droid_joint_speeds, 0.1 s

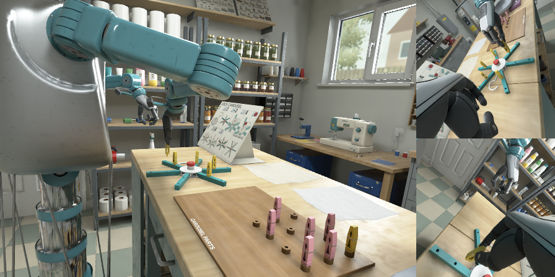R joints 71 51 -90 130 59 -48 16, 341 -81 135, 1 3 -100, 39 92 3, 0, tips 15 35 124, 16 56 125, 7 45 63. L joints 52 60 -61 126 70 -59 0, 377 164 153, 0 0 -100, -50 87 0, 6, tips 17 -31 107, 18 -62 108, 6 -44 74. Torso joints 433. Base. Camera -95 -855 316, 62 76 -19, 78 -62 5

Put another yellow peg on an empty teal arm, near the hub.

[-0.29, -0.10, -0.11, -0.22, -0.32, 0.19, -0.03, 1.00, 0.000, 0.000, 0.000, 0.000, 0.000, 0.000, 0.000, 0.000, 0.000, 0.00, 0.01, 0.00, -0.02, 0.02, 0.01, -0.02, 0.93, 0.000, 0.000, 0.000, 0.000, 0.000, 0.000, 0.000, 0.000, 0.000, 0.000, 0.000, 0.000, 0.00]
